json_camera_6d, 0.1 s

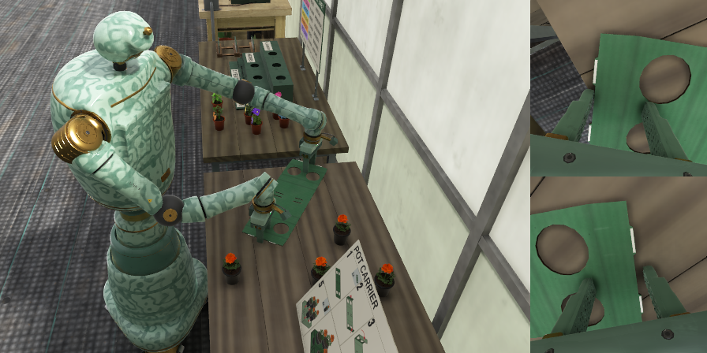R -5 188 1517, 0 75 66, -36 62 -70, 55. L 175 -43 1802, -3 80 60, -49 51 -71, 56. Base. Camera 1919, 1 -77 -63
{"right": {"position": [-0.005, 0.188, 1.517], "rotation": [0.931, 0.238, -0.275, -0.364, 0.619, -0.696], "gripper": 0.055}, "left": {"position": [0.175, -0.043, 1.802], "rotation": [0.873, 0.311, -0.375, -0.487, 0.513, -0.707], "gripper": 0.056}, "base": [0.000, 0.000, 0.000]}

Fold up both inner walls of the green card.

{"right": {"position": [-0.001, 0.184, 1.524], "rotation": [0.925, 0.247, -0.289, -0.380, 0.616, -0.690], "gripper": 0.056}, "left": {"position": [0.171, -0.041, 1.802], "rotation": [0.879, 0.306, -0.367, -0.476, 0.512, -0.715], "gripper": 0.056}, "base": [0.000, 0.000, 0.000]}
